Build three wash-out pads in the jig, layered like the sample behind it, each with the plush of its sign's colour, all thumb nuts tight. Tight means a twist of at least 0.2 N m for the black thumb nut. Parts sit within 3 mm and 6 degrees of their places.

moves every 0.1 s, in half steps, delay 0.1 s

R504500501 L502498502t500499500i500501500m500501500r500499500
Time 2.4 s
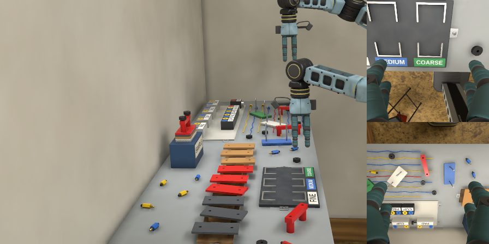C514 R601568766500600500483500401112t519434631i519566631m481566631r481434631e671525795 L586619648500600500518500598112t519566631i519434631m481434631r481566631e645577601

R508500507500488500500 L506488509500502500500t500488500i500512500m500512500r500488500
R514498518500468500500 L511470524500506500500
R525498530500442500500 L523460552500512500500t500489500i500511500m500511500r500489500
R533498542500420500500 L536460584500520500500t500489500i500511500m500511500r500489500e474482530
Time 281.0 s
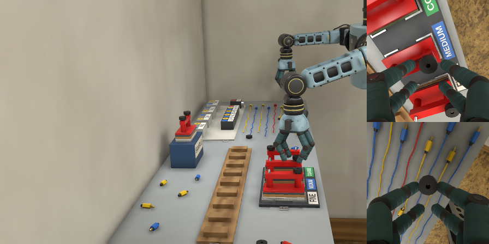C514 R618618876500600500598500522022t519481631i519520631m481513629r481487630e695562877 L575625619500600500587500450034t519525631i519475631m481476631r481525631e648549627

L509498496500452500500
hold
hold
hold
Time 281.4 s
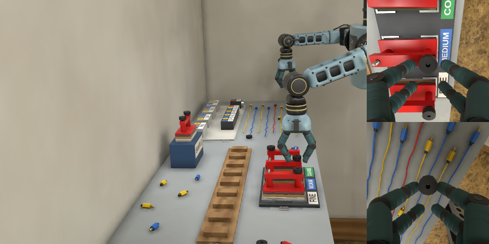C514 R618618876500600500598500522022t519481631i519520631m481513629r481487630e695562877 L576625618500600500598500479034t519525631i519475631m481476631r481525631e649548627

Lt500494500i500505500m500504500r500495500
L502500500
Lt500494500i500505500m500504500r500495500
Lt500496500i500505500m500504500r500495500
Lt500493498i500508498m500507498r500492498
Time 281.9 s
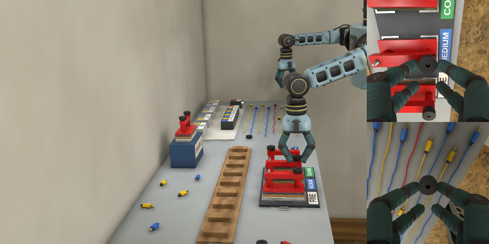C514 R618618876500600500598500522022t519481631i519520631m481513629r481487630e695562877 L576625618500600500598500479025t519520632i519479631m481480631r481520631e649548627

L500500500498508500500t500483493i500524490m500523491r500477490
L495502503498546500500t500475487i500535480m500533481r500467480
L487500507500590500500t500479490i500530485m500523488r500477487
L484500512500622500500t499484493i500524489m500509495r500491495
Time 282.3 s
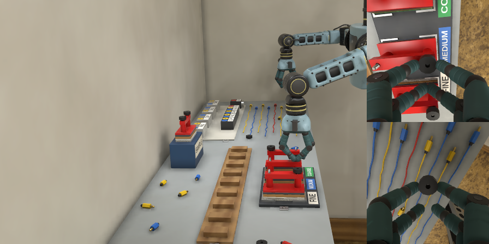C514 R618618876500600500598500522022t519481631i519520631m481513629r481487630e695562877 L576625618500600500594500465020t519517630i519481631m481494626r481505626e649548627

L483500516500636500500t499487495i500521491m500506497r500494497
L488500519500638500500t499488496i500519492m500504498r500496498
L492498522500640500500
L497500523500638500500
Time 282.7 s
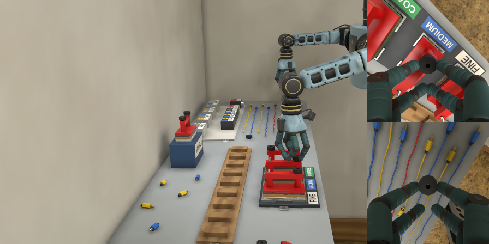C514 R618618876500600500598500522022t519481631i519520631m481513629r481487630e695562877 L573625621500600500541500409021t519518630i519481631m481493626r481506626e647551626

L501500522500638500500
L506500521500638500500i500518493m500504498
L510500520500640500500
L514500519500640500500
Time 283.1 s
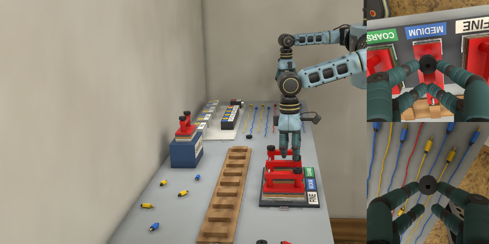C514 R618618876500600500598500522022t519481631i519520631m481513629r481487630e695562877 L573625625500600500460500408021t519518631i519481630m481493626r481506626e647551626

L518500517500638500500
L521500512500638500500
L522500508500638500500
L523500503500638500500e518484500
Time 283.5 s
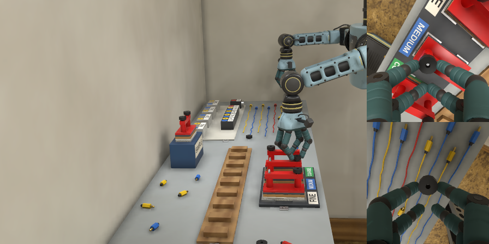C514 R618618876500600500598500522022t519481631i519520631m481513629r481487630e695562877 L576625627500600499405500468021t519518631i519481631m481493626r481506626e649548627

L524500499500638500500e516490499
L523500493502640500500
L522500489502640500500t500488496m500504499r500496499
L519500486500640500500
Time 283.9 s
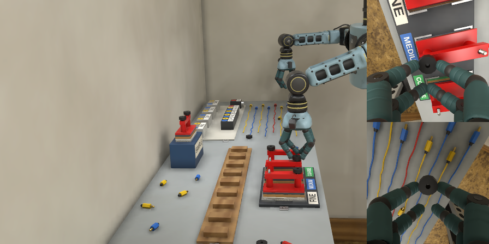C514 R618618876500600500598500522022t519481631i519520631m481513629r481487630e695562877 L579625627500600500413500548021t519518631i519481631m481493626r481506626e652546626

L517500482500638500500
L512500479500638500500t500489496i499517493m500503498r500497498
L508500478500638500500t500490497i499516494m500502499r500498499
L501500477500640500500i499515494m500501499r500499499
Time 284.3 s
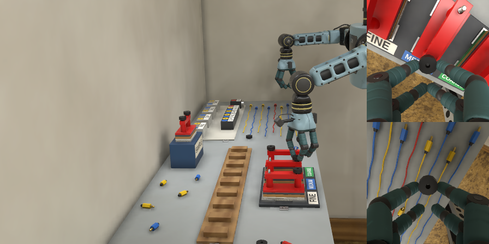C514 R618618876500600500598500522022t519481631i519520631m481513629r481487630e695562877 L582625624500600500476500597021t519518631i519481630m481493627r481506627e654544627

L497500478500640500500
L494500479500640500500
L490500482498640500500i499515494
L487500484498640500500
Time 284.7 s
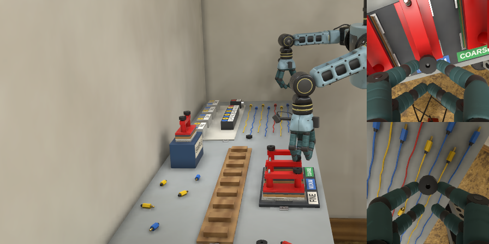C514 R618618876500600500598500522022t519481631i519520631m481513629r481487630e695562877 L581625620500600500556500583021t519518631i519481630m481492627r481506626e653545626

L485500489498632500500t500489496i499516494m500503499r500497499
L488500492500592500500
L493500497500548500500
hold
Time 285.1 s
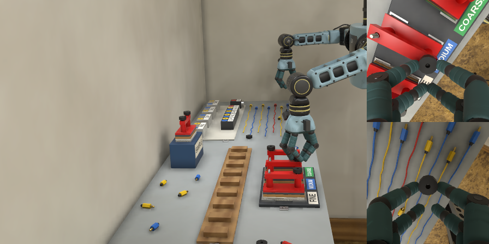C514 R618618876500600500598500522022t519481631i519520631m481513629r481487630e695562877 L579625618500600500596500528021t519518631i519481630m481493627r481506627e652548626

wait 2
Lt500492498i499512496m500502499r500498499
L502498500t500497499i500504499m500501500r500499500
Lt500501500i500499500m500499500r500501500
Lt500503500i500497500m500497500r500503500
Lt500505500i500495500m500495500r500505500
Lt500506500i500494500m500489502r500512502
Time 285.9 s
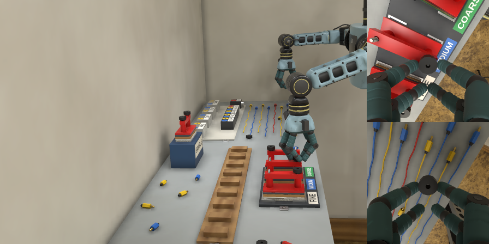C514 R618618876500600500598500522022t519481631i519520631m481513629r481487630e695562877 L578625618500600500597500525026t519521631i519479631m481491627r481508627e651548626

Lt499504500i500497500m500488503r500513503
Lt499501500m500489503r500512503
Lm500492503r500508503
L502498500t500499500r500505502
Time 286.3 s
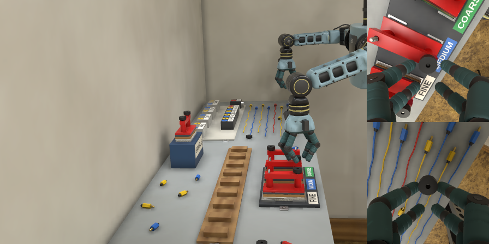C514 R618618876500600500598500522022t519481631i519520631m481513629r481487630e695562877 L578625618500600500597500525034t518525631i519475631m481480630r481520630e651548626

L502496502500492500500m500497501r500503501
L509496504500454500500
L516498507500410500500e510494500
L519498510500376500500r500501500
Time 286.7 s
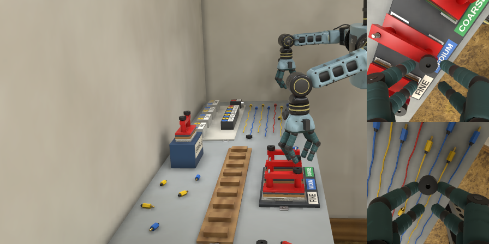C514 R618618876500600500598500522022t519481631i519520631m481513629r481487630e695562877 L579625619500600500592500538033t519525631i519475631m481476631r481524631e652548626

L517498515500364500500
L514498519500362500500
L510500520500362500500
L507500523500362500500
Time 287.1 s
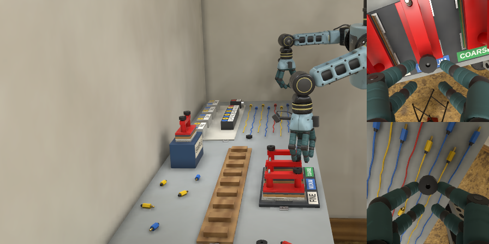C514 R618618876500600500598500522022t519481631i519520631m481513629r481487630e695562877 L581625621500600500537500593033t519525631i519475631m481476631r481524631e654545626

L503500522500360500500
L496498521500360502500
L492500520500360502500
L490498519500362502500
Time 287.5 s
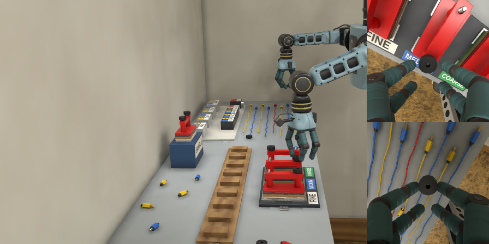C514 R618618876500600500598500522022t519481631i519520631m481513629r481487630e695562877 L581625625500600500456500590033t519525631i519475631m481476631r481524631e654544627

L487500515500362500500
L484498510500362500500e483522497
L481500506500360500500
L480500502500360500500
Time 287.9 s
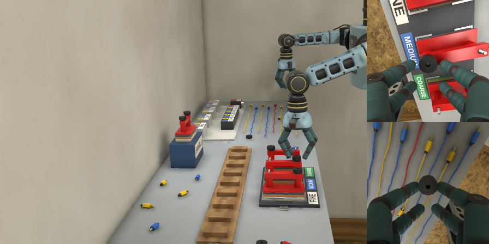C514 R618618876500600500598500522022t519481631i519520631m481513629r481487630e695562877 L579625627500600500404500529033t519525631i519475631m481476631r481525631e652545627

L479500498500360500500
L482498492500362500500
L481498490500362502500
L487498484500362502500
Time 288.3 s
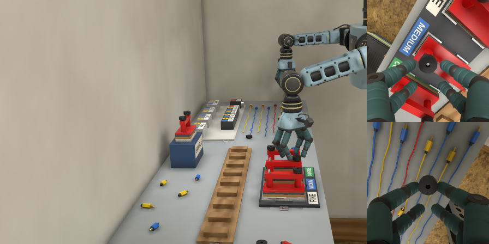C514 R618618876500600500598500522022t519481631i519520631m481513629r481487630e695562877 L575625627500600500414500448033t519525631i519475631m481476631r481525631e649549626

L490500484500360500500
L494498481500362500500
L497500478500362500500
L501500477500362500500
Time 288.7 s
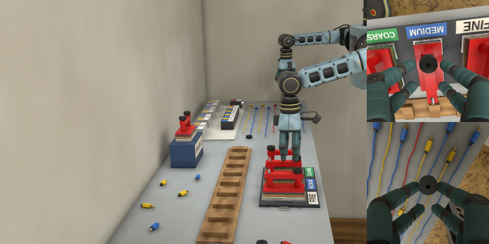C514 R618618876500600500598500522022t519481631i519520631m481513629r481487630e695562877 L573625624500600500480500402033t519525631i519475631m481476631r481525631e647551626

L506500478500360500500
L510498481500360500500
L515498483500362500500
L519498486500362500500
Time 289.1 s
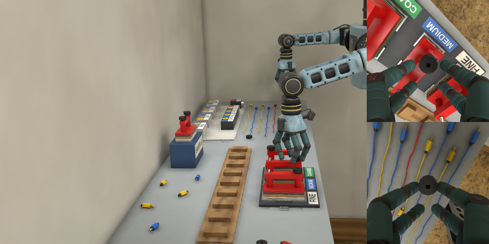C514 R618618876500600500598500522022t519481631i519520631m481513629r481487630e695562877 L573625620500600500560500420033t519525631i519475631m481476631r481525631e647551627

L520498488500370500500e510486500
L515498493500408500500e510492500
L509498496500452500500
hold
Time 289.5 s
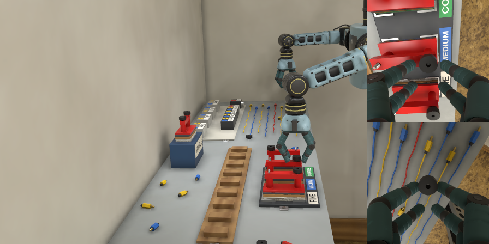C514 R618618876500600500598500522022t519481631i519520631m481513629r481487630e695562877 L576625618500600500597500476033t519525631i519475631m481476631r481525631e649548627

hold
hold
Lt500495500i500504500m500505500r500495500
L502500502
Lt500495500i500504500
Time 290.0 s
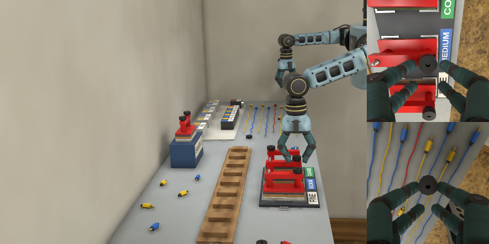C514 R618618876500600500598500522022t519481631i519520631m481513629r481487630e695562877 L576625618500600500598500479030t519522631i519476631m481477631r481523631e649548627

Lt500496500i500504500m500504500r500495500
L500500502t500499500i500504500m500503500
L498500502498506500500t500495498i500507498m500507498r500493498
L493502504498546500500t500484493i500522490m500522490r500478490
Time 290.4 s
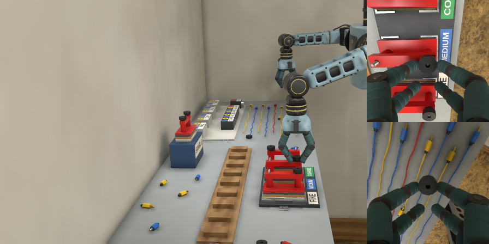C514 R618618876500600500598500522022t519481631i519520631m481513629r481487630e695562877 L576625618500600500598500479023t519520631i519480631m481482631r481518631e649548627

L487500507500590500500t500475488i500534482m500533481r500467481
L484500512500624500500t500477489i500532483m500527484r500473484
L485498515500636500500t500478491i500530485m500518490r500482490
L490498519500638500500t500480492i500527487m500515492r500485492
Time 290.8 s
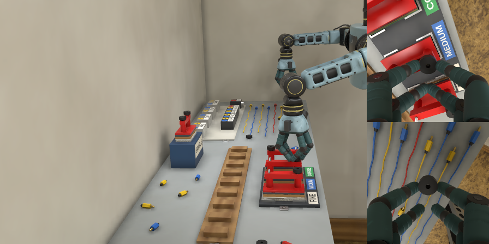C514 R618618876500600500598500522022t519481631i519520631m481513629r481487630e695562877 L574625619500600500574500433019t519518630i519483630m481495626r481505626e648550626

L492498520500638500500t500481493i500526488m500514493r500487493
L497500523500638500500t500483493i500524489m500512494r500488494
L501500524500638500500t500484494i500522491m500510495r500490495
L507500523500640500500t500486495i500520492m500508496r500492496
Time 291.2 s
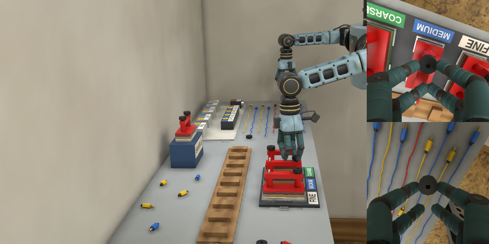C514 R618618876500600500598500522022t519481631i519520631m481513629r481487630e695562877 L572625623500600500501500400019t519518630i519482630m481494626r481505626e647552627

L511500522500640500500i500518493m500507497r500493497
L514500519500638500500t500487496i500517494m500506498r500495498
L518500517500638500500t500488496i500516494m500505498
L521500512500638500500t500489496m500504498r500496498
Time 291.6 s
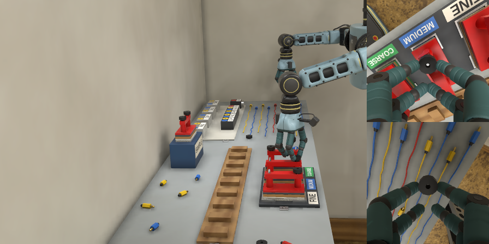C514 R618618876500600500598500522022t519481631i519520631m481513629r481487630e695562877 L574625626500600499426499432020t519518630i519482630m481494627r481506627e648550627

L522500508500640500500t500490497i500514495m500503499r500497499
L523500503500638500500t500491497i500513496m500501499r500499499e516488499
L524500499500638498500i500512496
L523500495500638498500t500492498i500511497m500500499r500500499
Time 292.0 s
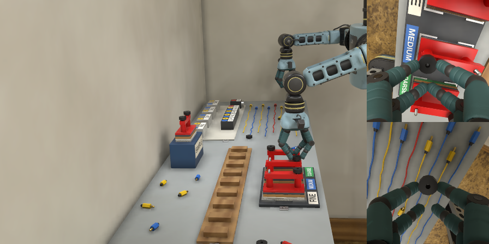C514 R618618876500600500598500522022t519481631i519520631m481513629r481487630e695562877 L577625627500600499400500509020t519518630i519481630m481493627r481507627e650547627

L522500489500640498500
L519500486502640500500t500491497i500513495m500502499r500498499
L517500482502640500500t500490497i500515495m500503499r500497499
L512500479500638500500
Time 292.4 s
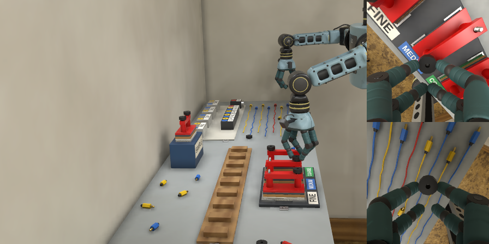C514 R618618876500600500598500522022t519481631i519520631m481513629r481487630e695562877 L581625626500600500439500580021t519518631i519481631m481493627r481507627e653545627

L508500478500638500500m500503499
L501500477500638500500
L497500478500640498500t500491498i500513496m500502500r500499500
L494500479500640500500t500492498i500512496m500501500
